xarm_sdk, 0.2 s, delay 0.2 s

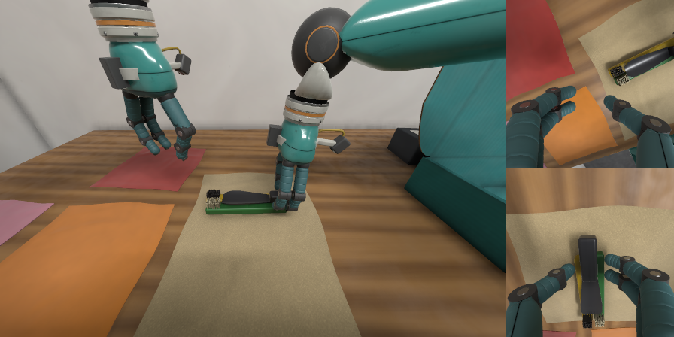R 449 -55 836, 1 12 -99, -100 -1 -1, 39, tips 0 -29 145, 12 27 147, -12 27 147. L 461 144 930, 8 0 -100, -48 -88 -4, 36, tips 0 27 145, 12 -26 146, -12 -26 147. Base. Head 0 33. Camera 197 0 1058, 84 0 -55, 0 -100 0
right.set_servo_cartesian([449.5, -55.2, 836.4, -179.6, 7.0, -89.1])
right.set_gripper_position(262)
right.move_thumb(0.0, -28.6, 145.4)
right.move_index(11.5, 27.4, 146.7)
right.move_middle(-11.5, 27.4, 146.6)
left.set_servo_cartesian([461.0, 144.2, 930.1, -177.6, -3.8, -28.8])
left.set_gripper_position(245)
left.move_thumb(0.0, 27.4, 145.3)
left.move_index(11.5, -25.6, 146.5)
left.move_middle(-11.5, -26.3, 146.6)
base.move(0.0, 0.0, 0.0)
head.move(0.1, 33.1)

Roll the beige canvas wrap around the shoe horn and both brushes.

right.set_servo_cartesian([472.3, -63.5, 884.2, -178.1, 4.0, -89.0])
right.move_thumb(0.0, -28.7, 145.4)
right.move_index(11.5, 26.9, 146.6)
right.move_middle(-11.5, 27.0, 146.5)
left.set_servo_cartesian([460.7, 144.1, 930.3, -177.6, -3.8, -28.8])
left.set_gripper_position(244)
left.move_thumb(0.0, 27.7, 145.3)
left.move_index(11.5, -26.1, 146.4)
left.move_middle(-11.5, -26.7, 146.5)
head.move(0.2, 33.1)
